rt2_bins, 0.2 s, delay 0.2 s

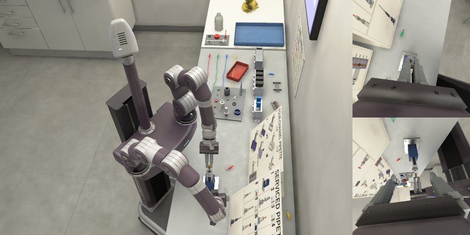R 418 -56 252, -48 58 -66, -77 -64 -1, 94. L 294 71 211, 28 -43 -86, -83 -56 0, 11. Base. Camera 866 -647 1707, -47 44 -76, 76 64 -10

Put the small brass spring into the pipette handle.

0 128 128 128 128 128 128 0 131 124 127 128 128 128 230 128 128 128
